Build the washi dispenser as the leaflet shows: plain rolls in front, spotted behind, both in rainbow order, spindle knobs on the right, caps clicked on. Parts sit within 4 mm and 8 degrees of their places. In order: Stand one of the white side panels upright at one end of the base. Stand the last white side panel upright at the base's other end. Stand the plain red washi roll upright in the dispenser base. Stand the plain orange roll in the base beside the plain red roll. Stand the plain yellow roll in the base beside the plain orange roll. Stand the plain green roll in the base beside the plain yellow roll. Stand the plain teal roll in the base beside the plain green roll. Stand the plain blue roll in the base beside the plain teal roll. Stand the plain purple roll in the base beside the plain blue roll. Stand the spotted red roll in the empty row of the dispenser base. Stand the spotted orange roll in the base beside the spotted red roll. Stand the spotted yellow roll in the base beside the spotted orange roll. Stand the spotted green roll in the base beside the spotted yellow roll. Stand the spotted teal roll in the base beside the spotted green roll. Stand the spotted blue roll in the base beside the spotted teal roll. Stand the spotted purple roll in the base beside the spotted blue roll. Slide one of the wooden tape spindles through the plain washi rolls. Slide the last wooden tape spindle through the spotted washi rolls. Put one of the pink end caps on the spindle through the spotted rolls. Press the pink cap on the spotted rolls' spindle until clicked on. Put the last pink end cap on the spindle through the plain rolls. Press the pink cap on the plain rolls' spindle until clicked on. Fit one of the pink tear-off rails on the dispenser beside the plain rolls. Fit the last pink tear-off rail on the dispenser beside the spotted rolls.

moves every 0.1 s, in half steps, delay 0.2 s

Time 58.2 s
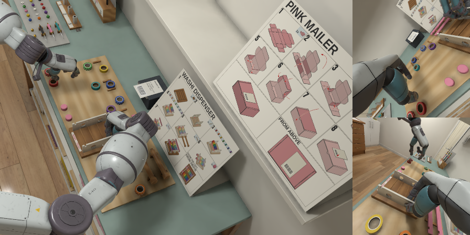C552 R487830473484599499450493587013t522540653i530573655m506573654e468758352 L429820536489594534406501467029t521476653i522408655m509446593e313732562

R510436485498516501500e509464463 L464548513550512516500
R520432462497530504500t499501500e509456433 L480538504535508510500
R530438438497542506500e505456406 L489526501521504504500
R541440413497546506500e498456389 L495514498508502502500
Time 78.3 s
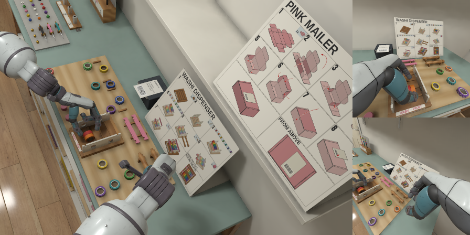C552 R522774400475595520563500578026t521535653i530581655m506581655e450725278 L464822474527583451412500452029t521476653i522408655m509445588e331764552

L509506607548510524500e532442508
L508508617545510523500e523454505
L511506622540508519500e515460506
L508510621539508517500e509468504
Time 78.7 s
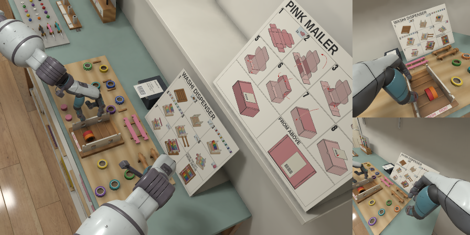C552 R523774400475595520563500578026t521535653i530581655m506581655e450725278 L465821492511597478410501457029t521476653i522408655m509445592e338752555

L508512621538508515500e508474502
L508508621537508514500e510476501
L508514621537506514500e510482501
L508514621537506514500e512486498
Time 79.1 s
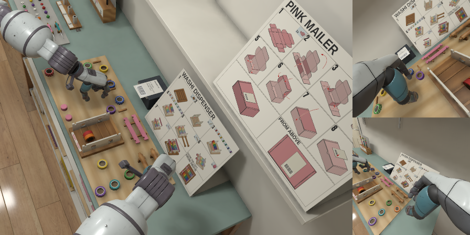C552 R523774400476595520563500578026t521535653i530581655m506581655e450725278 L466823518498600506407500463029t521476653i522408655m509445593e340745555

L508512621539508513500e514488497
L507516620542508513500e516492496
L504524614548510512500e521502493
L508520605552510512500e528504489
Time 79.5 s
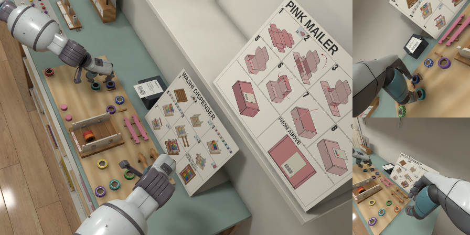C552 R523773400476595520563500578026t521535653i530581655m506581655e450725278 L468825545489594532405500468029t521476653i522408655m509445593e343741555

L506524581552510512500e533510486
L503530555547508511500
L502528529534506508500
L502520512518504504500
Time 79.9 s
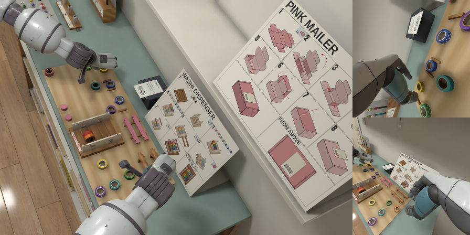C552 R522774400475595520563500578026t521535653i530581655m506581655e450725278 L468829568484576562403500474029t521476653i522408655m509445593e348742553

L503512501507502501500
L499506498503502501500
hold
hold
